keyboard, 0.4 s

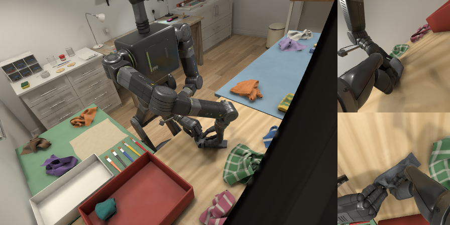R 52 777 682, -85 51 11, 50 86 -7, 2, tips 16 39 123, 21 56 125, 4 57 124, -12 52 122, -27 53 110. L 16 798 699, 39 82 -42, -56 57 60, 0, tips 21 -44 80, 18 -48 125, 6 -44 74, -10 -40 66, -22 -38 60. Base. Camera 1619, -11 64 76, 99 17 0

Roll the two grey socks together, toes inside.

R> d3 r1 s1 k1 l4 z16 thumb -1 -19 4 index 0 15 2 middle 0 10 2 ring 0 13 0 little -1 11 0 L> index -1 -1 0
